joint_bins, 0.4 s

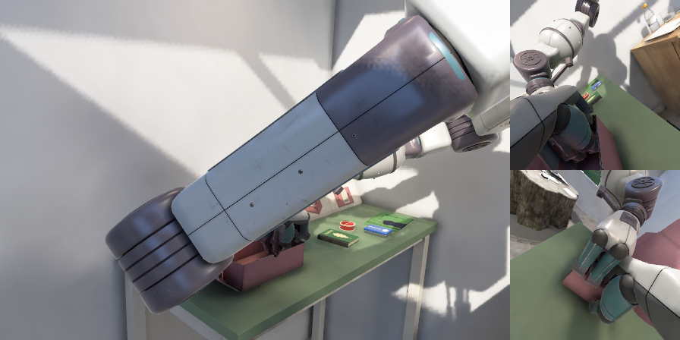R joints 61 46 -79 93 90 -46 -56, 615 -122 824, 12 0 -99, 3 100 0, 3, tips 21 49 151, 29 72 153, 6 73 153. L joints 52 31 -72 94 91 -38 -56, 555 -116 842, 8 -34 -94, 4 94 -34, 0, tips 22 -44 150, 30 -52 80, 8 -50 79. Torso joints 564. Base. Camera -67 669 1267, 69 -69 -21, -70 -71 3

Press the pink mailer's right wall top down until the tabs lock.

128 128 128 128 128 128 127 0 128 128 128 128 128 128 128 128 128 128 128 128 128 128 128 128 0 131 110 122 128 129 128 128 128 126 128 128 128 128
